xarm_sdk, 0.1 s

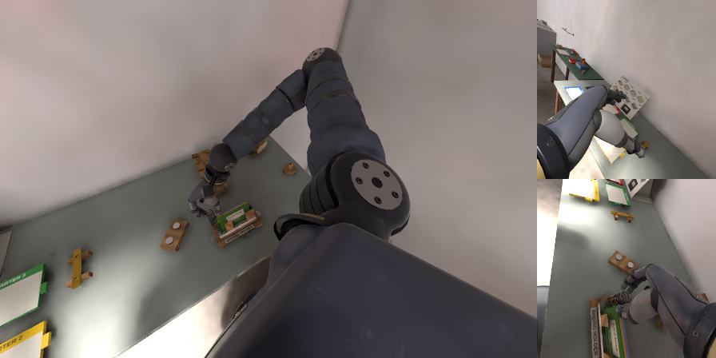R 401 -190 962, -24 10 -97, 85 51 -16, 32, tips 15 24 124, 24 70 126, 6 70 125, -10 40 66, -21 39 59. L 360 400 1289, 66 -62 -43, -73 -66 -17, 96, tips 15 12 123, 21 -106 124, 4 -106 125, -13 -107 122, -28 -104 102. Base. Head -57 52. Camera 91 -63 1491, 34 -52 -78, -84 -54 0
right.set_servo_cartesian([400.9, -190.5, 961.7, -170.7, -12.1, 119.1])
right.set_gripper_position(280)
right.move_thumb(15.2, 23.7, 124.4)
right.move_index(24.0, 70.5, 125.6)
right.move_middle(5.9, 70.3, 125.4)
right.move_ring(-9.8, 40.4, 65.9)
right.move_little(-21.2, 38.6, 59.4)
left.set_servo_cartesian([359.8, 400.2, 1288.5, -158.1, -62.6, -67.8])
left.set_gripper_position(850)
left.move_thumb(15.0, 12.0, 123.1)
left.move_index(21.1, -105.6, 124.2)
left.move_middle(4.0, -106.2, 125.3)
left.move_ring(-12.6, -106.9, 121.5)
left.move_little(-28.2, -104.4, 102.2)
base.move(0.0, 0.0, 0.0)
head.move(-57.2, 51.7)

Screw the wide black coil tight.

right.set_servo_cartesian([402.1, -191.3, 961.6, -174.1, -13.9, 132.1])
right.set_gripper_position(281)
right.move_thumb(15.3, 23.7, 124.4)
right.move_index(23.9, 69.7, 125.6)
right.move_ring(-9.8, 40.0, 65.9)
right.move_little(-20.7, 38.7, 59.2)
left.set_servo_cartesian([359.9, 399.7, 1288.4, -158.0, -62.6, -67.8])
head.move(-57.1, 51.6)
